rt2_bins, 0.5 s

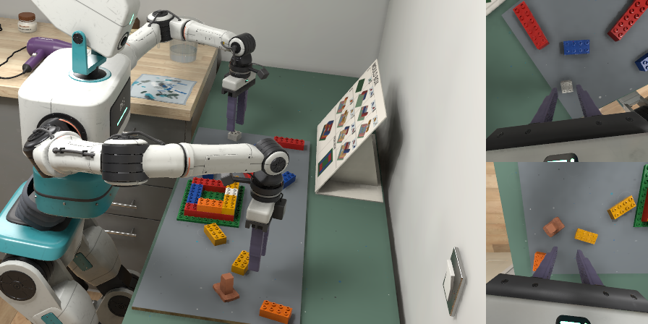R 524 -292 86, 0 0 -100, 17 99 0, 48. L 409 396 61, 0 0 -100, -40 -92 0, 48. Base. Camera 517 -1508 1024, -3 87 -50, 99 9 9

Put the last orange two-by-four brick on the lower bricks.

0 165 61 113 128 128 115 159 128 128 128 128 128 128 159 128 128 128
